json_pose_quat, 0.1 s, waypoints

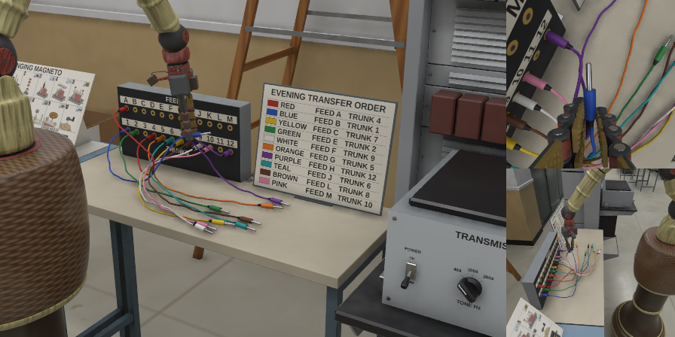R 654 66 174, 6 -11 -99, -77 -64 2, 12. Base. Camera -640 -1324 803, 70 62 -36, 66 -75 -1
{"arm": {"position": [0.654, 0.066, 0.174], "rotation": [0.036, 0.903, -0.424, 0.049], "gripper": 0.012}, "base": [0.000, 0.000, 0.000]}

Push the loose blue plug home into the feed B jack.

{"arm": {"position": [0.654, 0.010, 0.200], "rotation": [0.011, 0.826, -0.563, 0.024], "gripper": 0.000}, "base": [0.000, 0.000, -0.001]}
